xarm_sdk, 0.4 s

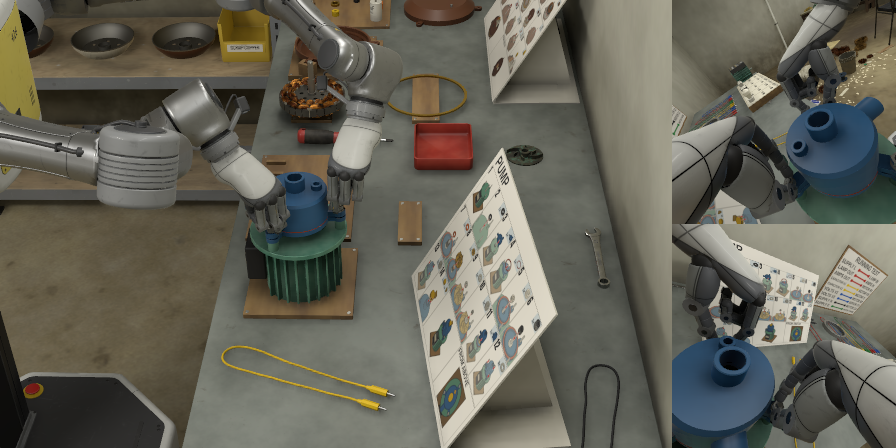R 556 -113 171, 8 11 -99, 75 -66 -1, 0, tips 17 38 134, 21 61 135, 7 47 75, -11 44 66. L 668 -48 171, -11 2 -99, 18 98 0, 0, tips 17 -39 133, 20 -62 135, 7 -47 72, -11 -45 63. Base. Camera 799 -1568 1246, -7 80 -59, 100 6 -4
right.set_servo_cartesian([555.9, -112.8, 170.9, -179.2, -7.8, 48.8])
right.set_gripper_position(0)
right.move_thumb(16.5, 38.1, 133.7)
right.move_index(20.7, 61.3, 134.7)
right.move_middle(6.8, 47.3, 74.6)
right.move_ring(-10.6, 43.8, 66.4)
left.set_servo_cartesian([667.6, -48.4, 171.0, 179.8, -6.5, 169.6])
left.set_gripper_position(0)
left.move_thumb(16.7, -39.0, 133.3)
left.move_index(20.4, -62.0, 134.5)
left.move_middle(7.2, -47.1, 71.9)
left.move_ring(-10.7, -44.5, 63.5)
base.move(0.0, 0.0, 0.0)

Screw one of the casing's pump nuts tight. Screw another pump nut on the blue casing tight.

right.set_servo_cartesian([556.8, -111.7, 170.5, -179.8, -7.3, 32.9])
right.move_thumb(16.6, 37.2, 133.6)
right.move_index(20.7, 61.8, 134.5)
right.move_middle(6.7, 47.3, 75.2)
right.move_ring(-10.6, 43.7, 67.0)
left.set_servo_cartesian([667.1, -50.2, 170.3, 179.9, -6.9, 153.2])
left.move_thumb(16.6, -38.9, 133.0)
left.move_index(22.0, -62.2, 134.4)
left.move_middle(7.2, -47.1, 72.4)
left.move_ring(-10.7, -43.8, 63.5)
base.move(0.0, 0.1, 0.0)
